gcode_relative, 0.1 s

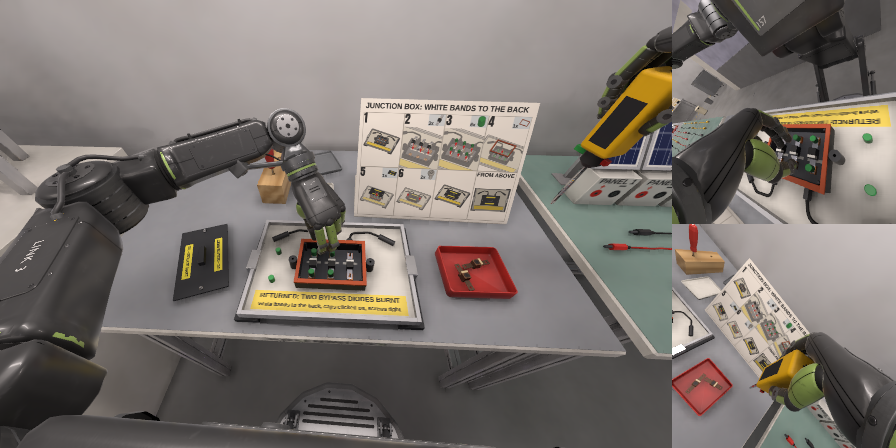R 455 -378 331, 0 0 -100, 94 34 0, 36, tips 17 21 124, 21 72 126, 4 72 125, -13 67 121, -28 67 109. L 403 58 79, -6 -6 -100, 79 61 -8, 25, tips 15 -26 125, 24 -67 125, 6 -66 125, -10 -40 65, -21 -39 58. Base. Head 4 48. Camera 102 3 478, 66 4 -75, 7 -100 0

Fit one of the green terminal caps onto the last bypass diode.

T1 G91 G1 X0.0 Y0.0 Z0.0 A0.0 B0.0 C0.0 S20.9
T2 G91 G1 X3.2 Y18.2 Z-0.4 A-0.6 B0.6 C8.2 S25.2
